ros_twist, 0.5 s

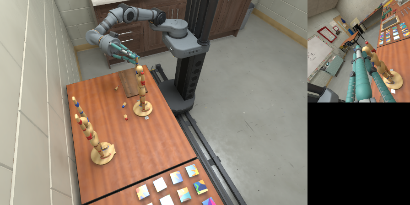R 498 371 372, -51 86 -1, 86 51 5, 21. Base. Camera 666 1049 920, -23 -56 -79, -93 37 0

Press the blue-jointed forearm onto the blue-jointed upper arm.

twist: {linear: {x: 0.000, y: 0.000, z: 0.028}, angular: {x: 0.05, y: 0.02, z: 0.00}}
gripper: {position: 0.000}
cmd_vel: {linear: {x: 0.000, y: 0.000}, angular: {z: 0.000}}
